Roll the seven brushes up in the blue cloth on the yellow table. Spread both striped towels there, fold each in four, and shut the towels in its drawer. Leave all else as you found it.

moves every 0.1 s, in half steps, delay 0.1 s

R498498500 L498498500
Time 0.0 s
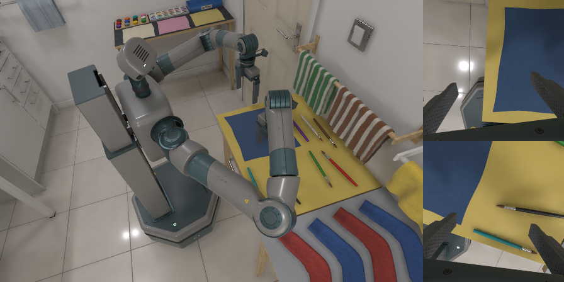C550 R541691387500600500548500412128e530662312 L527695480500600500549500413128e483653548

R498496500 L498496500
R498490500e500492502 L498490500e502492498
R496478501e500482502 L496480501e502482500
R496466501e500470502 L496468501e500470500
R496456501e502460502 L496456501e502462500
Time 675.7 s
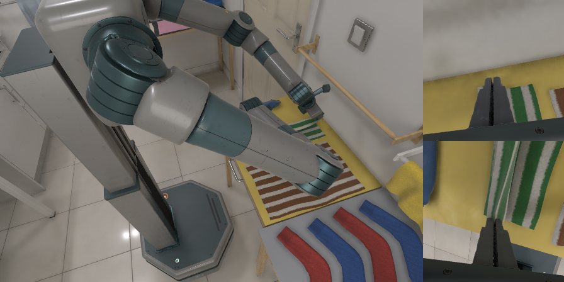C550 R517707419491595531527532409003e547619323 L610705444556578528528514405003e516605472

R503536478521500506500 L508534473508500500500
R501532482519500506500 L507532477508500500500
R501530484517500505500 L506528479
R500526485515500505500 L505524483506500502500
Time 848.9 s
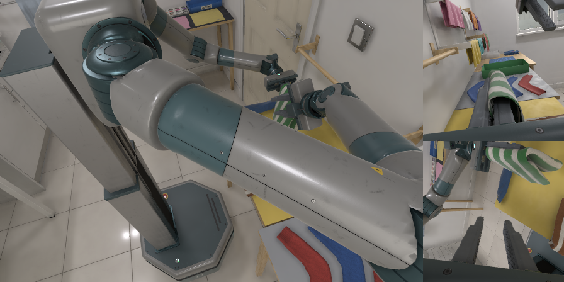C550 R543635394470564571529577442036e549565267 L571658419529503404404500471004e469637497

R535498502502466467504e518492524
R535498502502464467503
R537500503502466465500
R536502505502464465500
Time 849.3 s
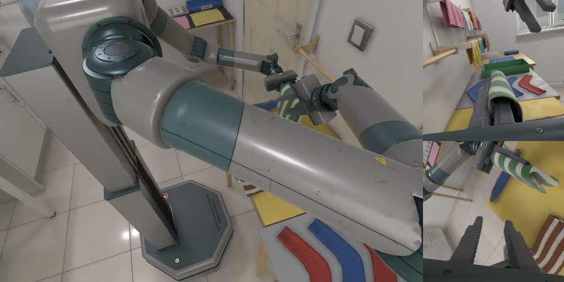C550 R548635394469569566552570451039e551564270 L571658419529503404404500471004e469636497

R536502507502464465500
R538504507502464465503
R535504508502464467500
R535504508502466467500
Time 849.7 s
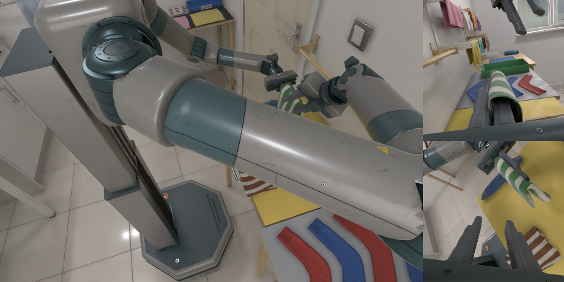C550 R555635395470573561572559464042e554564274 L571658419529503404404500471004e469636497

R533504510502466467500
R534504512502466467503
R532506512502466467500
R532508512502466467500e517492532
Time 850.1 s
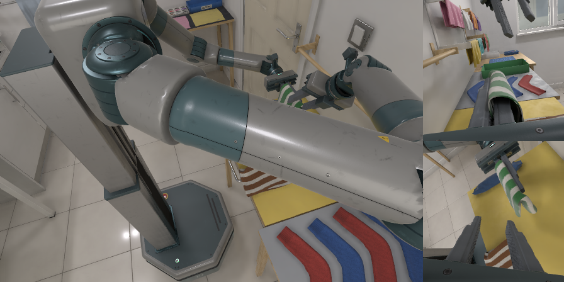C550 R560636397472578556587546480045e556564279 L571658419529503404404500471004e469636497

R529508513501468469500
R529506513501470469500
R525508514500470471500
R523506513500472471503
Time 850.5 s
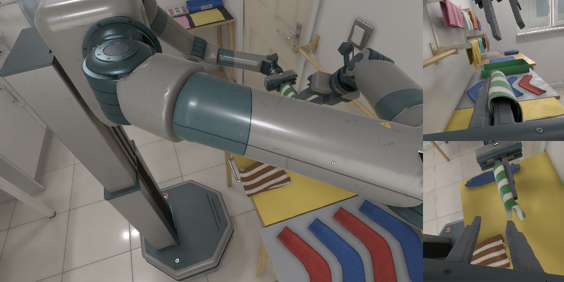C550 R566638399476582552596529498045e559563284 L571658419529503404404500471004e469636497

R523508513502472473500
R521506513501474475500
R519508512501476477500
R517506513501478477500
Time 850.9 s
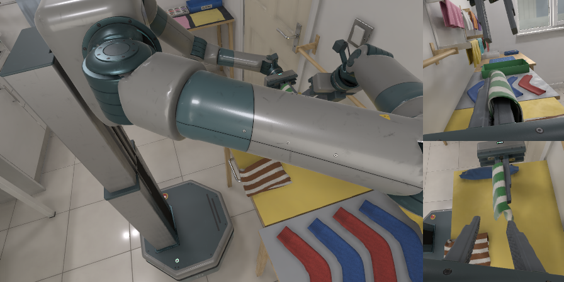C550 R569639401480584550598517511048e560563287 L571658419529503404404500471004e469636497

R515506513500480479500
R513506512501480482503
R512506510501482484500
R510506509500484485500
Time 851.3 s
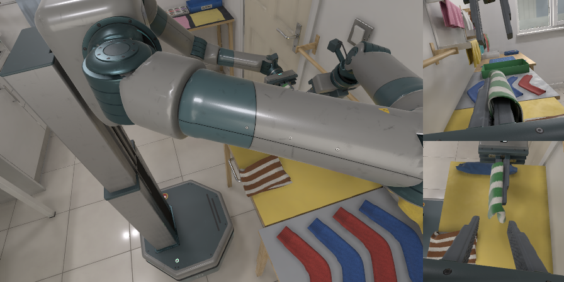C550 R572641403483586548597506522051e561563290 L571658419529503404404500471004e469636497

R506502508502490488500
hold
hold
hold
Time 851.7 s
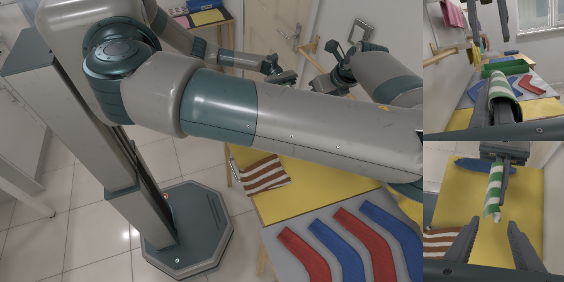C550 R573641404486587548596500528051e562563291 L571658419529503404404500471004e469636497

hold
hold
hold
R498500501
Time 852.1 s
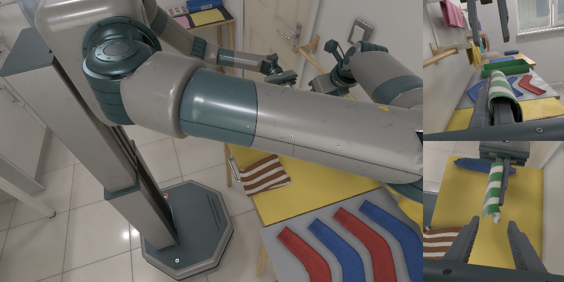C550 R573641404486587548596500528051e562563291 L571658419529503404404500471004e469636497

hold
hold
hold
hold
R496508505
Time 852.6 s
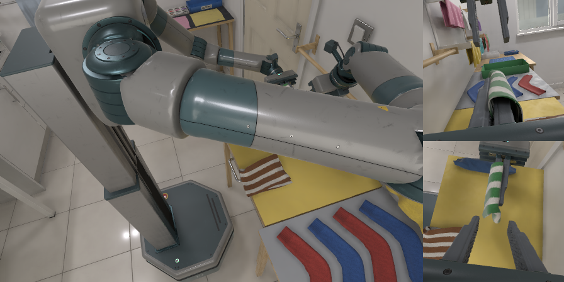C550 R573642404486587548596500528051e562563292 L571658419529503404404500471004e469636497

R495518511
R492532519e508514528
R491542522
R490550526500498500500
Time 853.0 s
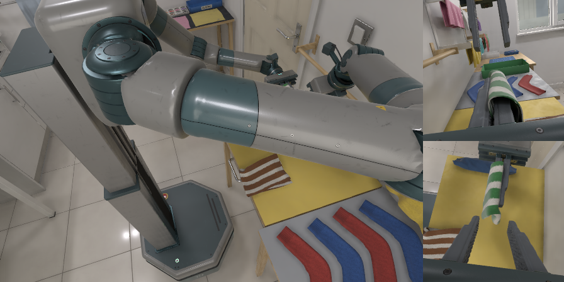C550 R573645406486587548596500528051e562565293 L571658419529503404404500471004e469636497

R489554528
R489554528
R490554526
R491546524
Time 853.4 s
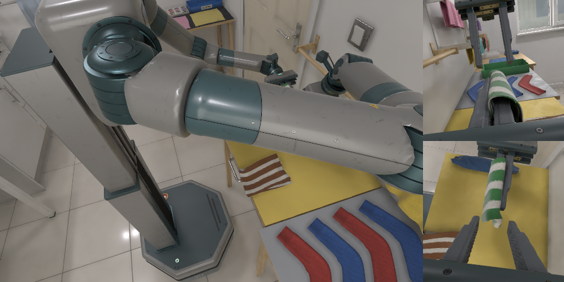C550 R571653410485587548596500529051e563569298 L571658419529503404404500471004e469636497

R492538520
R494524513
R496512507
hold
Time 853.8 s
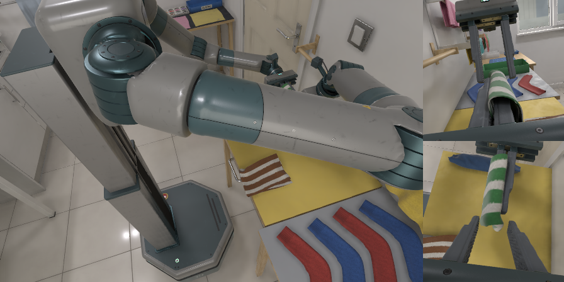C550 R571659413485587548596500529051e564573302 L571658419529503404404500471004e469636497

R496500501500500500490
hold
hold
R498498499
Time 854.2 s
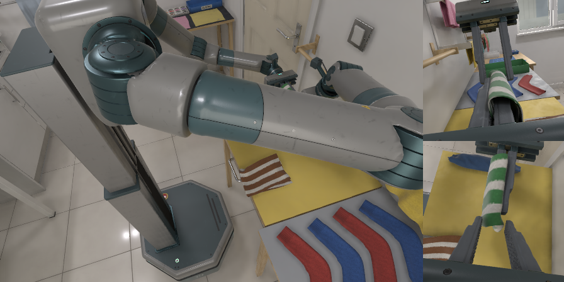C550 R570660414485587548596500529041e564574302 L571658419529503404404500471004e469637497

R498498499500500500490
hold
hold
hold
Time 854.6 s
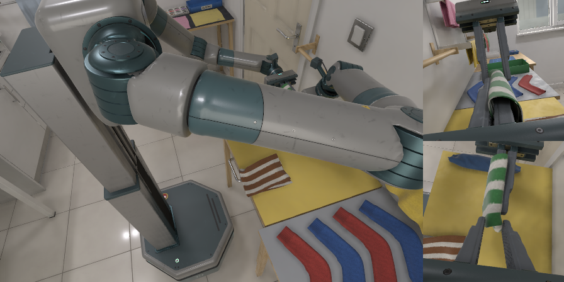C550 R570660414485587548596501529031e564574302 L571658419529503404404500471004e469637497

hold
hold
hold
hold
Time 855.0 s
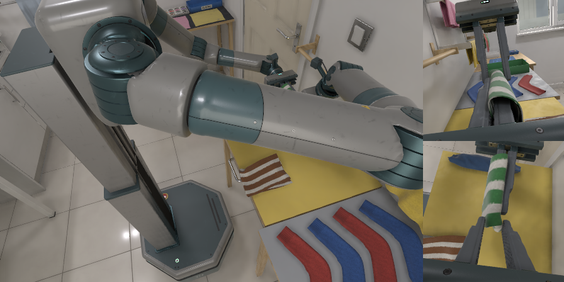C550 R570660414485587548596501529031e564574302 L571658419529503404404500471004e469637497

hold
hold
hold
hold
hold
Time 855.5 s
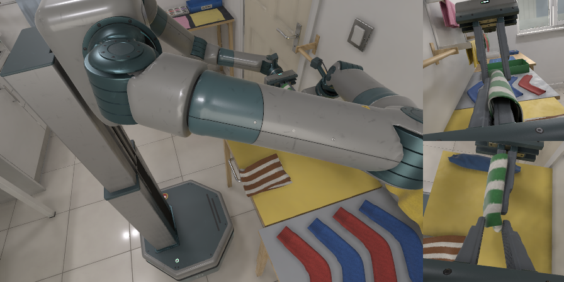C550 R570660414485587548596501529031e564574302 L571658419529503404404500471004e469637497

hold
hold
hold
hold
hold
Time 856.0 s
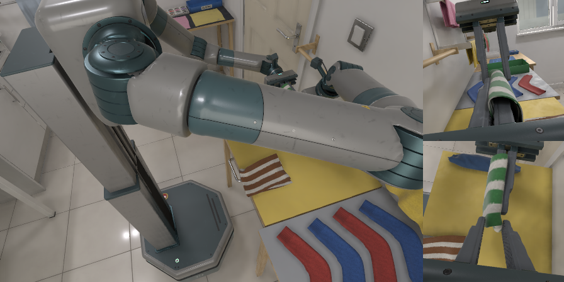C550 R570660414485587548596501529031e564574302 L571658419529503404404500471004e469637497

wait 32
R498498499501500498490
hold
hold
R498498499500500500500
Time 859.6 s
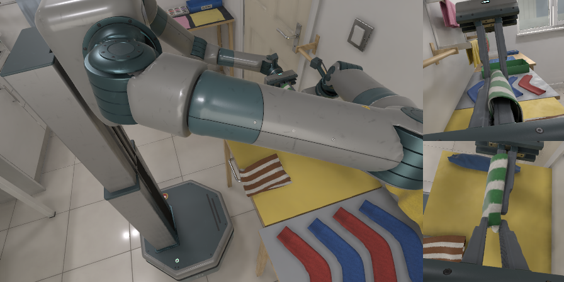C550 R570660414486587548596500529021e564574302 L571658419529503404404500471004e469637497

hold
R498498499500500500497
R496498499500500500490
hold
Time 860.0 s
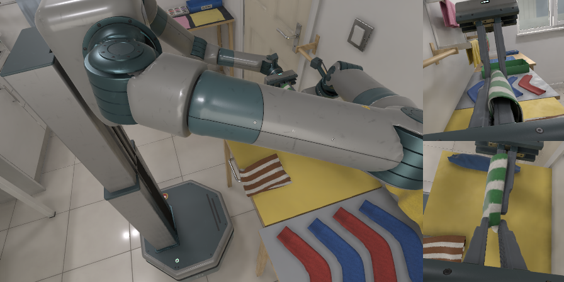C550 R571660414485587548596500529012e564574302 L571658419529503404404500471004e469637497

R496498499500500500508
hold
hold
hold
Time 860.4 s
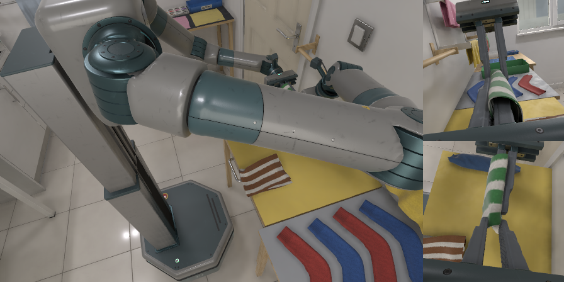C550 R570660414485586548596500529020e564574302 L571658419529503404404500471004e469636497

R498498499500500500490
hold
hold
hold
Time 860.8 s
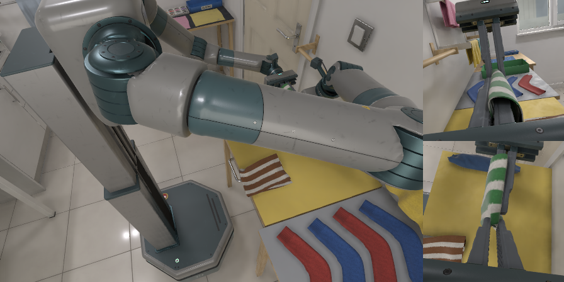C550 R571660414485586548596500529012e564574302 L571658419528503404404500471004e469637497

R498498499500500500494
R498498499500500500494
R498498499500500500495
R498498499500500500495
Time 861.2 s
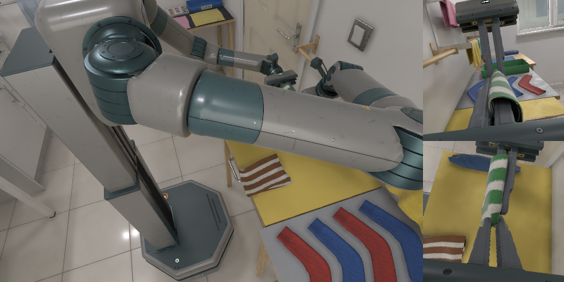C550 R571660414485586548596500529010e564574302 L571658419528503404404500472004e469636497

R498498499500500500495
hold
hold
hold
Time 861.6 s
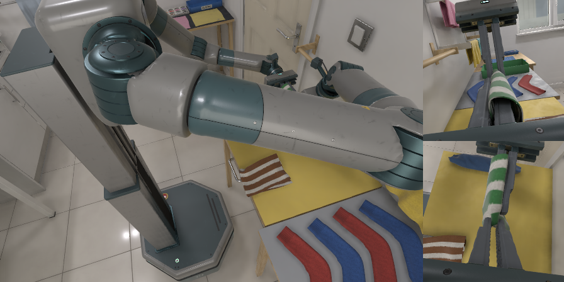C550 R571660414485586548596500529010e564574302 L571658419528503404404500472004e469636497

hold
hold
hold
hold
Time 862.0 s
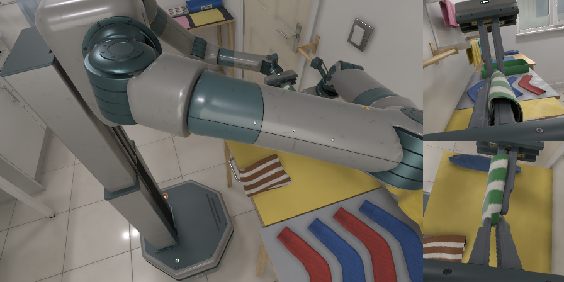C550 R570660414485586548596501529010e564574302 L571658419528503404404500472004e469636497

hold
hold
hold
hold
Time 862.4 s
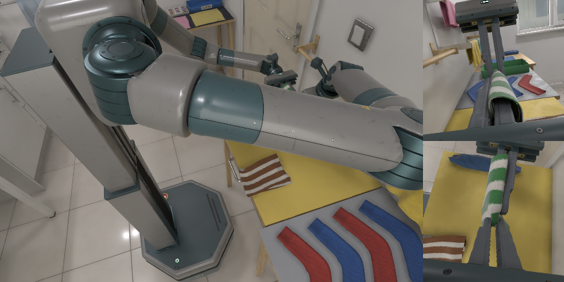C550 R570660414485586548596501529010e564574302 L571658419528503404404500472004e469636497

hold
hold
hold
hold
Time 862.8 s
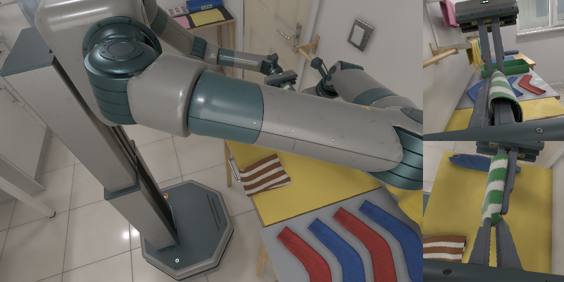C550 R570660414485586548596501529010e564574302 L571658419528503404404500472004e469636497

hold
hold
hold
L498498501500500500504
L499498504500500500507
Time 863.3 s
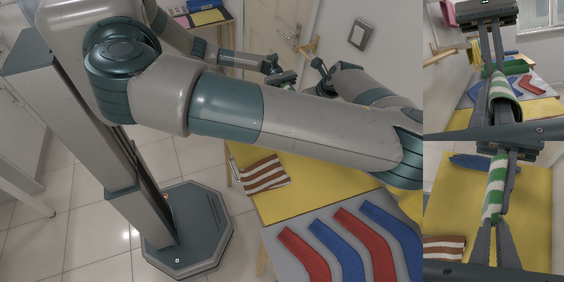C550 R571660414485586548596501529010e564574302 L571658419528503404404500472004e469636497

L498498506
L496498507499500502500
L492496514
L486496525502500501500
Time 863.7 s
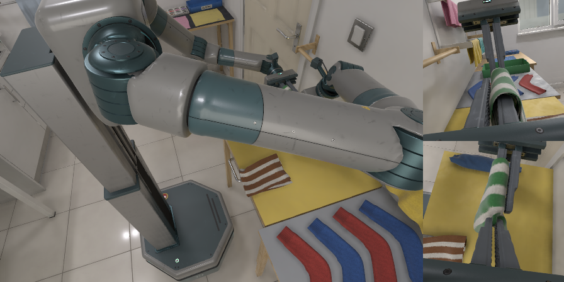C550 R571659413485586548596501529005e564574302 L571658420529504404404500471011e469636497

L487496536504500501500
L485498542506500502500
L485500543506500502500
R498498499500500500490 L483500543508500502500e492480533
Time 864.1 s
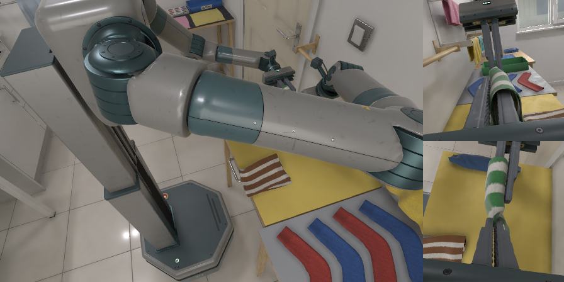C550 R571660414485586548596500529004e564574302 L569658425529506404404499471011e467635500

L483506541517500505500
L486512540529500509500
L488514534539500510500
L489514530543500511500
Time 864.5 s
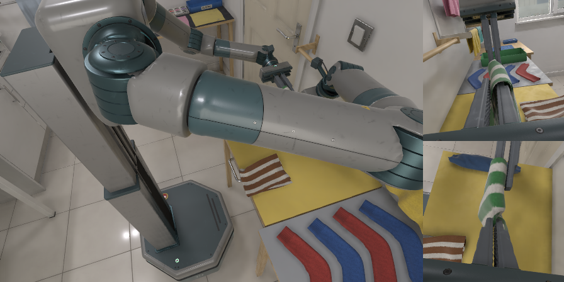C550 R571660414485586548596501529004e564574302 L567660432529516406404499471011e465631506

R496498499 L491510524545500511500
L492508519542500513500
L493506515542500513500
L495508511540500512500e533436535
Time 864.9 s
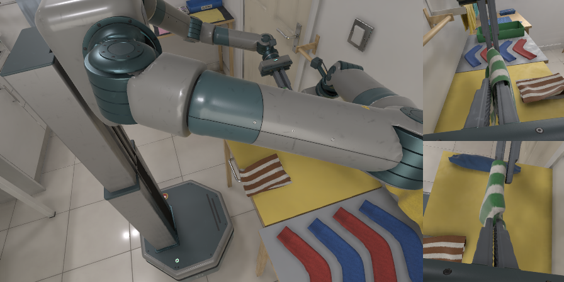C550 R570660414485586548596501529004e564574302 L566662435527539412404500471011e466622515

L495506511538500512500
L495506509536500511500
L496502507527500508500
hold
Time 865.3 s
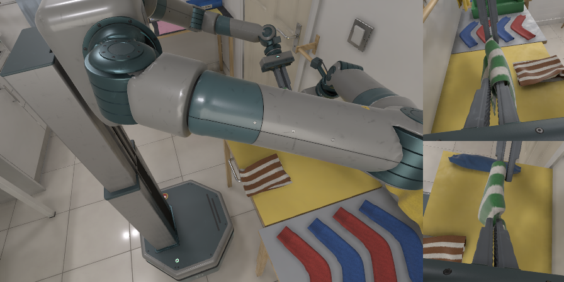C550 R570660414485586548596501529004e564574302 L565663437524557422404499471011e470613521

hold
L498498499502502501495
L496500499500502500495
R498498499
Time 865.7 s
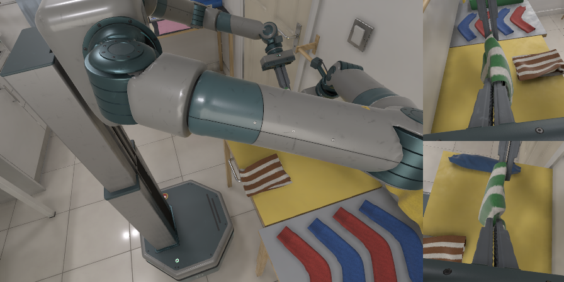C550 R570660414485586548596501529004e564574302 L565663437523561424404499471003e472610522

hold
hold
hold
hold
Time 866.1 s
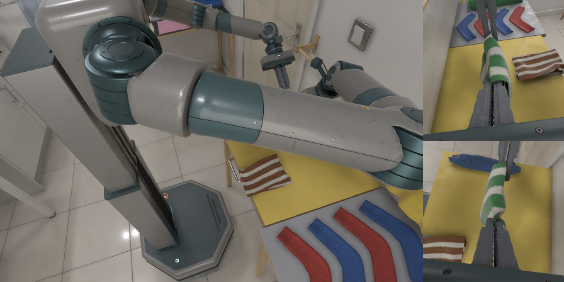C550 R570660414485586548596501529004e564574302 L565663437522561424404499471003e472610522

hold
hold
hold
hold
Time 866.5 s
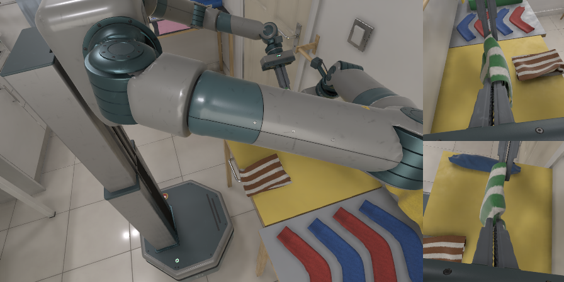C550 R570660414485586548596501529004e564574302 L565663437522561424404499471003e472610522

hold
hold
hold
hold
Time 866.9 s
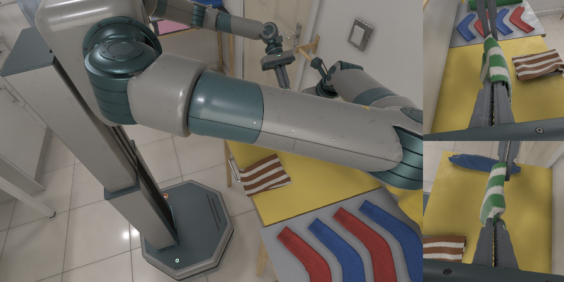C550 R570660414485586548596501529004e564574302 L565663437522561424404499471003e472610522

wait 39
L499496498
hold
hold
hold
hold
hold
hold
hold
hold
hold
hold
R491510502499502498500 L489508503502500499500
R484524506 L479518506
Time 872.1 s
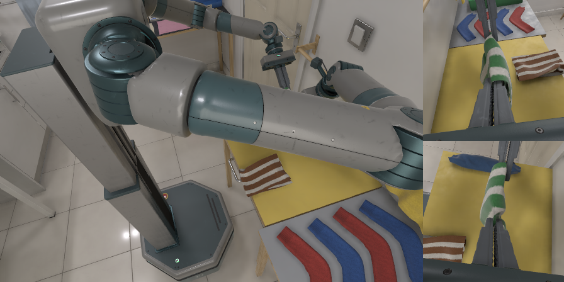C550 R570660414485586548596501529004e564574302 L565663437522561424404499471003e472610522

R471540506e500518515 L466532509
R460550507e499528518 L458542508
R455556505e497530516 L452548508
R451558504e496534513 L450550508
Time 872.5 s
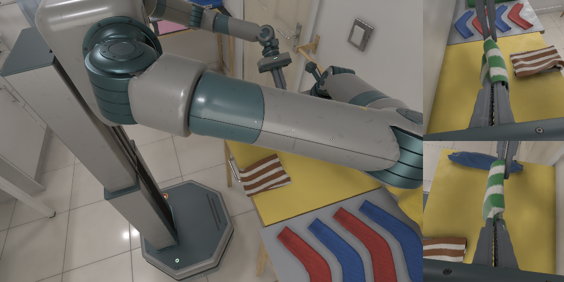C550 R567665415486587547596500528004e564576304 L562667438523562425404500471003e469611523

R449556503 L450546508
R449550501 L448542505
R449546497 L450540500
R450542491501500498500 L450538493501500498500
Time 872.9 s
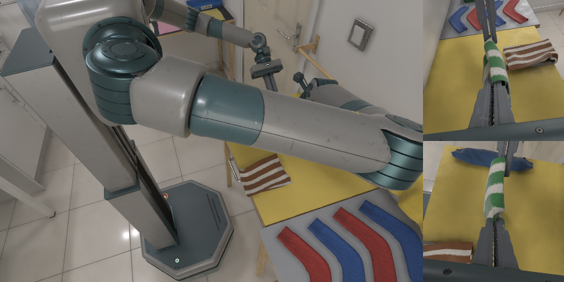C550 R560674415486587547596500528004e563581305 L554675440523562425404500471003e462614524

R450538487502500492500 L452536487502500492500
R448538484504500487500 L448536484505500485500
R446540484506500481500 L446538484506500481500e450512508
R443542483507500477500 L441540482507500477500e445512509
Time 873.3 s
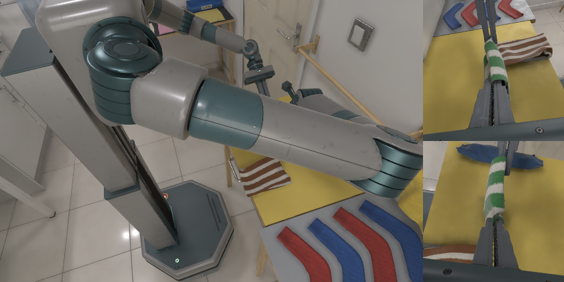C550 R553680414489587548596497528004e561586304 L546681438525562425404503471003e456617525

R440544484507500477500 L439542482507500477500
R438544483508500475500 L437544481507500477500
R438544483509500476500 L439544482505500476500
R439546482509500476500 L437544481506500475500
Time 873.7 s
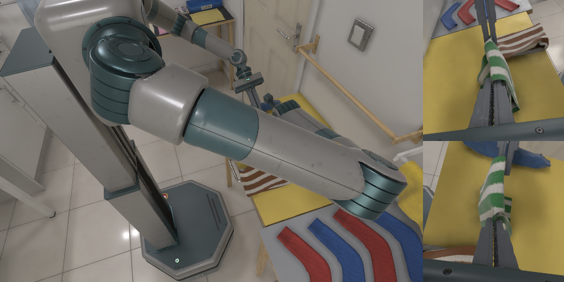C550 R544688411499586551595484528004e556597299 L537688436532561428405516472003e447619526

R439546482509500476500 L437544481508500475500
R439546482508500475500 L437544481508500475500
R441546482508500475500 L437544479507500477500
R441546482508500475500 L437544481507500477500
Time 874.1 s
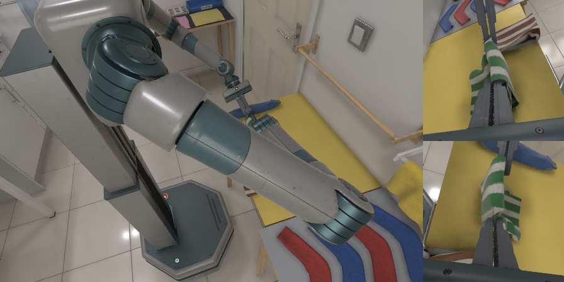C550 R534695409509583555592471528004e546611294 L528695433540559430408529473003e437622525

R441546482508502475500 L437544481507500477500
R439546482508500475500e423572477 L437544481508500475500
R437546481508500475500e421568478 L437544481506500475500
R438546483508500475500e420564480 L437546481506500475500
